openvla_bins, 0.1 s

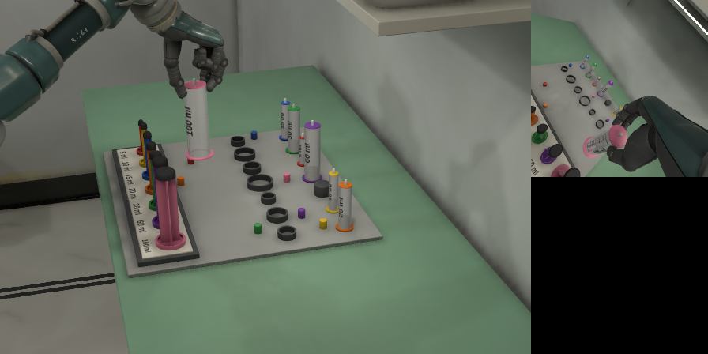R -113 -146 1411, 3 89 46, 77 -31 55, 31, tips 15 23 124, 24 68 125, 6 69 124, -10 42 56, -22 42 51. Camera 805, -2 -89 -46

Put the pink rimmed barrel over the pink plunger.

123 131 122 128 128 128 41 128 128 128 128 128 128 128 128 128 128 128 128 128 128 128
